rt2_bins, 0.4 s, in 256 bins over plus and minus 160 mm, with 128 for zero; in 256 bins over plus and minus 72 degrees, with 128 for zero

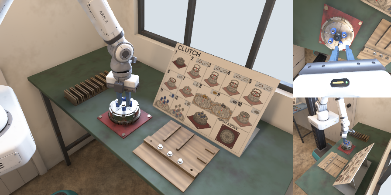R 506 -45 117, 0 0 -100, 61 -79 0, 22. Camera 188 -643 672, 45 64 -62, 82 -57 1

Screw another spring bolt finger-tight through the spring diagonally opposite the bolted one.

0 134 88 126 129 128 203 204
